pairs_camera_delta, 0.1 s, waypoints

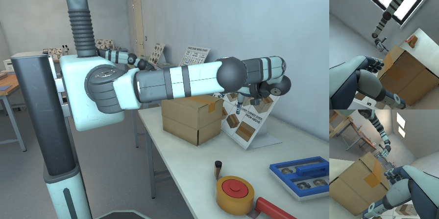R 263 -25 799, -26 67 69, -56 -69 46, 81, tips 13 -11 103, 18 89 104, 3 89 106, -10 90 102. L -23 -128 1097, 37 93 -1, -56 23 80, 81, tips 13 10 103, 17 -89 104, 3 -89 106, -11 -90 102. Base. Camera 1282, -5 -92 -38

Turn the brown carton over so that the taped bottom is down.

R: position x=-10 y=+56 z=+33 rotation rx=-0.6 ry=+0.6 rz=-0.2 thumb thumb_x=+0 thumb_y=+0 thumb_z=+0 index index_x=+0 index_y=+0 index_z=+0 middle middle_x=+0 middle_y=+0 middle_z=+0 ring ring_x=+0 ring_y=+0 ring_z=+0 | L: position x=+15 y=+63 z=+9 rotation rx=-2.9 ry=+1.2 rz=-2.3 grip=-1 thumb thumb_x=+0 thumb_y=+0 thumb_z=+1 middle middle_x=+0 middle_y=+0 middle_z=+0 ring ring_x=+0 ring_y=-1 ring_z=-1
